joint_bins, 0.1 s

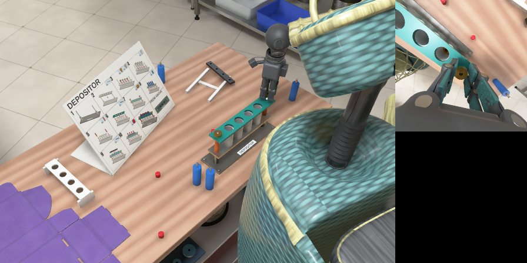R joints 128 55 44 124 -80 -68 -163, 603 -274 178, 0 0 -100, 66 -75 0, 25. Torso joints 661. Base. Camera -257 457 1106, 62 -32 -72, -45 -90 2

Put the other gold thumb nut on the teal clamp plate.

126 129 130 128 127 127 128 1 127 128 128 128
